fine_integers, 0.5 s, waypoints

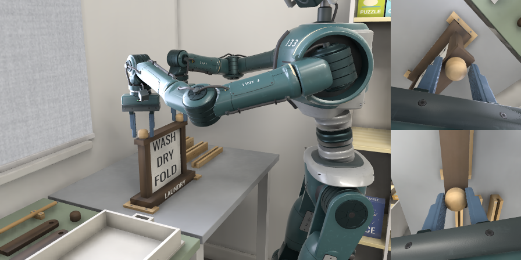R 472 -185 240, 0 0 -100, 99 -16 0, 31. L 554 29 241, 0 0 -100, 99 13 0, 42. Base. Camera 257 1142 560, 12 -96 -26, -99 -12 -2
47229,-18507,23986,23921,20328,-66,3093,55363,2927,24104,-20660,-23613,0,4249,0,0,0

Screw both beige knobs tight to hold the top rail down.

47228,-18505,24086,23924,20326,-70,4193,55360,2924,24099,-20711,-23569,7,0,0,13,1
